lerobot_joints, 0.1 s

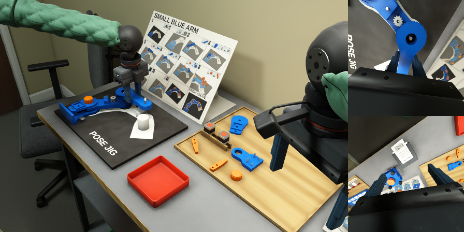R joints 111 71 -86 131 -69 103 -99, 526 -330 299, 0 0 -100, 32 95 0, 110. L joints 108 61 -115 114 94 -78 -36, 702 345 75, 0 0 -100, 100 6 0, 33. Torso joints 608. Base. Camera 161 -435 663, 56 59 -58, 73 -68 1
{"right_j1.pos": 111.4, "right_j2.pos": 71.4, "right_j3.pos": -86.5, "right_j4.pos": 131.3, "right_j5.pos": -69.1, "right_j6.pos": 103.0, "right_j7.pos": -99.0, "right_grip.pos": 100, "left_j1.pos": 108.2, "left_j2.pos": 60.9, "left_j3.pos": -114.7, "left_j4.pos": 113.7, "left_j5.pos": 94.0, "left_j6.pos": -78.3, "left_j7.pos": -35.9, "left_grip.pos": 30, "t1.pos": 608.1, "forward.pos": 0.0, "left.pos": 0.0, "turn_left.pos": 0.0}

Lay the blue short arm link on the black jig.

{"right_j1.pos": 111.4, "right_j2.pos": 71.4, "right_j3.pos": -86.5, "right_j4.pos": 131.3, "right_j5.pos": -69.1, "right_j6.pos": 103.0, "right_j7.pos": -99.0, "right_grip.pos": 100, "left_j1.pos": 108.1, "left_j2.pos": 61.0, "left_j3.pos": -114.7, "left_j4.pos": 113.7, "left_j5.pos": 94.3, "left_j6.pos": -78.3, "left_j7.pos": -36.0, "left_grip.pos": 0, "t1.pos": 608.1, "forward.pos": 0.0, "left.pos": 0.0, "turn_left.pos": 0.0}
